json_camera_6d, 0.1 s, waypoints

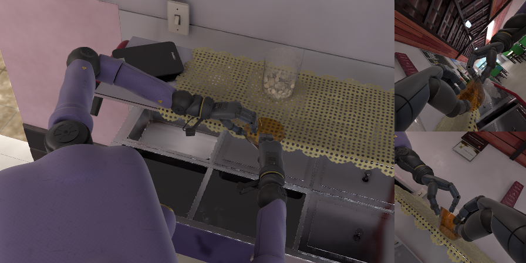R 182 44 1467, 6 -11 99, 7 -99 -12, 0, tips 17 37 104, 26 49 106, 7 49 106. L 144 -6 1505, 73 57 38, -64 38 66, 23, tips 17 -20 106, 26 -59 106, 7 -59 106. Camera 2379, 2 -69 -73
{"right": {"position": [0.182, 0.044, 1.467], "rotation": [-0.996, -0.076, 0.047, 0.070, -0.991, -0.115], "gripper": 0.000, "thumb": [0.017, 0.037, 0.104], "index": [0.026, 0.049, 0.106], "middle": [0.007, 0.049, 0.106]}, "left": {"position": [0.144, -0.006, 1.505], "rotation": [-0.233, 0.724, -0.649, -0.644, 0.385, 0.661], "gripper": 0.023, "thumb": [0.017, -0.020, 0.106], "index": [0.026, -0.059, 0.106], "middle": [0.007, -0.059, 0.106]}}

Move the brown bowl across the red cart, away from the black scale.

{"right": {"position": [0.182, 0.044, 1.467], "rotation": [-0.995, -0.087, 0.050, 0.080, -0.989, -0.122], "gripper": 0.001, "thumb": [0.020, 0.057, 0.094], "index": [0.026, 0.032, 0.097], "middle": [0.007, 0.040, 0.102]}, "left": {"position": [0.144, -0.006, 1.505], "rotation": [-0.233, 0.727, -0.646, -0.640, 0.386, 0.665], "gripper": 0.023, "thumb": [0.017, -0.021, 0.106], "index": [0.026, -0.059, 0.106], "middle": [0.007, -0.059, 0.106]}}
